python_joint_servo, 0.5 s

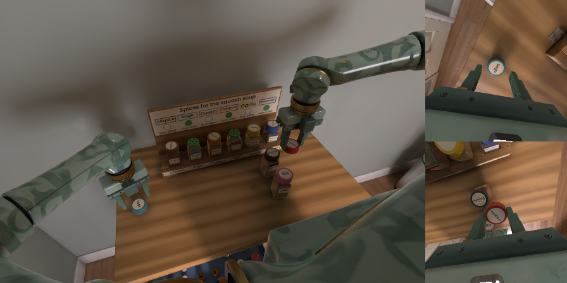R joints 106 34 -111 108 -110 87 -131, 436 -137 158, -2 0 -100, -4 -100 0, 45. L joints 70 60 -82 98 103 -93 87, 455 341 54, 0 0 -100, 34 -94 0, 60. Torso joints 374. Base. Camera 60 209 609, 70 -19 -69, -28 -96 -2
right.servo_j([1.856, 0.586, -1.935, 1.881, -1.921, 1.523, -2.293])
right.gripper.move(0.045)
left.servo_j([1.219, 1.041, -1.430, 1.715, 1.798, -1.628, 1.517])
left.gripper.move(0.060)
torso.move(0.374)
base.move(0.000, 0.000, 0.000)

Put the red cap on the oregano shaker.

right.servo_j([1.790, 0.229, -1.903, 1.304, -1.823, 1.565, -2.513])
right.gripper.move(0.035)
left.servo_j([1.219, 1.042, -1.430, 1.714, 1.798, -1.627, 1.514])
